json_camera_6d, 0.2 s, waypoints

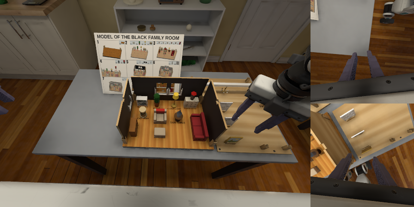R 304 64 435, 1 56 83, 79 50 -35, 63. L -401 1 343, 0 59 81, 20 79 -57, 30. Base. Head 2 54. Camera 565, 0 -59 -81
{"right": {"position": [0.304, 0.064, 0.435], "rotation": [0.616, -0.654, 0.439, 0.788, 0.504, -0.355], "gripper": 0.063}, "left": {"position": [-0.401, 0.001, 0.343], "rotation": [0.980, -0.163, 0.116, 0.200, 0.794, -0.574], "gripper": 0.030}, "base": [0.000, 0.000, 0.000], "head": [0.033, 0.944]}

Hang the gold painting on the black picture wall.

{"right": {"position": [0.311, 0.076, 0.439], "rotation": [0.370, -0.770, 0.520, 0.929, 0.303, -0.214], "gripper": 0.063}, "left": {"position": [-0.401, 0.001, 0.343], "rotation": [0.980, -0.163, 0.116, 0.200, 0.794, -0.574], "gripper": 0.030}, "base": [0.000, 0.000, 0.000], "head": [0.034, 0.944]}
